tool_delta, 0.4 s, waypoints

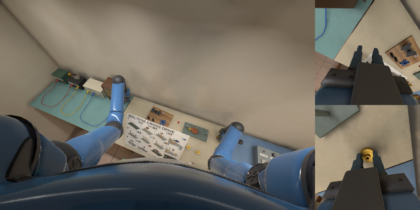R 498 917 247, 0 100 0, 63 0 77, 29. L -244 770 493, 0 100 -4, 99 1 13, 29. Base. Camera 941, 0 86 51, 100 0 0

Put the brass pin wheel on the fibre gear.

R500499501500500500471 L500500500
